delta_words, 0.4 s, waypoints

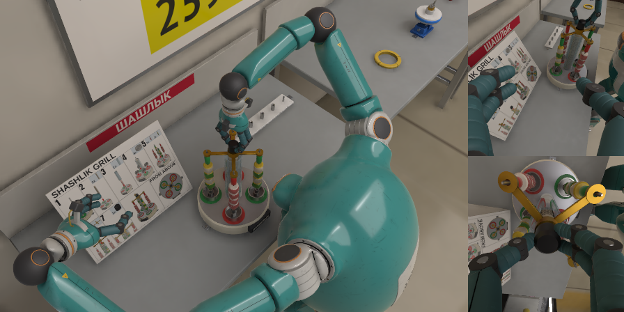R -1 988 785, 0 100 1, 83 1 -56, 20, tips 0 -19 145, 12 17 146, -12 20 146. L -293 883 502, 38 47 80, 90 0 -43, 73, tips 0 45 146, 12 -44 147, -12 -44 147. Base. Camera 1334, 0 80 60, 100 0 0

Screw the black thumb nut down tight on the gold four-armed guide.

R left 1 down 2 near 3 cw 49 tipleft 1 close 15t500519492i500487495m500482494 L left 1 near 1 tipaway 0 open 1t500500500i500500500m500500500 B500500500
